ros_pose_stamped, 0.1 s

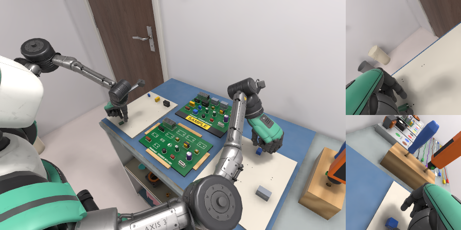R 666 -352 64, -1 0 -100, -1 -100 0, 21, tips 15 21 124, 15 71 125, 7 44 74, -10 40 66, -21 39 59. L 455 190 51, 0 0 -100, 0 -100 0, 10, tips 15 -29 124, 15 -64 126, 6 -43 74, -10 -40 66, -22 -39 59. Base. Camera 216 -425 551, 51 57 -64, 69 -72 -10
right_pose: {position: {x: 0.6661, y: -0.3517, z: 0.0640}, orientation: {x: -1.000, y: 0.006, z: 0.005, w: 0.002}}
right_gripper: {position: 0.0212}
right_thumb: {thumb_x: 0.0152, thumb_y: 0.0213, thumb_z: 0.1243}
right_index: {index_x: 0.0153, index_y: 0.0714, index_z: 0.1255}
right_middle: {middle_x: 0.0067, middle_y: 0.0436, middle_z: 0.0740}
right_ring: {ring_x: -0.0098, ring_y: 0.0399, ring_z: 0.0659}
right_little: {little_x: -0.0213, little_y: 0.0392, little_z: 0.0594}
left_pose: {position: {x: 0.4551, y: 0.1902, z: 0.0513}, orientation: {x: 1.000, y: -0.001, z: 0.000, w: 0.002}}
left_gripper: {position: 0.0098}
left_thumb: {thumb_x: 0.0153, thumb_y: -0.0291, thumb_z: 0.1241}
left_index: {index_x: 0.0151, index_y: -0.0644, index_z: 0.1255}
left_middle: {middle_x: 0.0062, middle_y: -0.0435, middle_z: 0.0743}
left_ring: {ring_x: -0.0099, ring_y: -0.0400, ring_z: 0.0659}
left_little: {little_x: -0.0216, little_y: -0.0392, little_z: 0.0595}
base: {forward: 0.0000, left: 0.0000, turn_left: 0.000}

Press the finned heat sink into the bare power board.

right_pose: {position: {x: 0.6659, y: -0.3516, z: 0.0641}, orientation: {x: -1.000, y: 0.006, z: 0.005, w: 0.002}}
right_gripper: {position: 0.0213}
right_thumb: {thumb_x: 0.0152, thumb_y: 0.0216, thumb_z: 0.1243}
right_index: {index_x: 0.0152, index_y: 0.0713, index_z: 0.1255}
right_middle: {middle_x: 0.0067, middle_y: 0.0436, middle_z: 0.0741}
right_ring: {ring_x: -0.0099, ring_y: 0.0402, ring_z: 0.0654}
right_little: {little_x: -0.0207, little_y: 0.0393, little_z: 0.0590}
left_pose: {position: {x: 0.4437, y: 0.1918, z: 0.0582}, orientation: {x: 0.998, y: -0.048, z: 0.032, w: 0.007}}
left_gripper: {position: 0.0100}
left_thumb: {thumb_x: 0.0146, thumb_y: -0.0285, thumb_z: 0.1241}
left_index: {index_x: 0.0149, index_y: -0.0643, index_z: 0.1255}
left_middle: {middle_x: 0.0061, middle_y: -0.0435, middle_z: 0.0745}
left_ring: {ring_x: -0.0099, ring_y: -0.0400, ring_z: 0.0661}
left_little: {little_x: -0.0211, little_y: -0.0393, little_z: 0.0590}
base: {forward: 0.0001, left: 0.0000, turn_left: 0.000}
